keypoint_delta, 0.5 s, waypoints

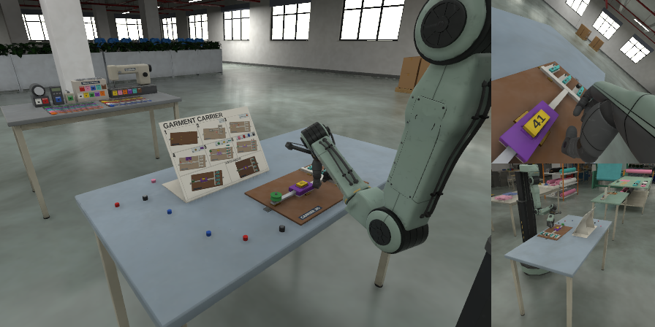R 282 494 946, 3 100 4, 66 -5 75, 14, tips 22 33 128, 23 79 131, 8 53 90, -13 49 79. Base. Camera 1387, 0 40 92, 100 0 0

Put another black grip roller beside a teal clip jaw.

R386500351501501491490501509t500500500i500500501m500500499r500500499 B500500500
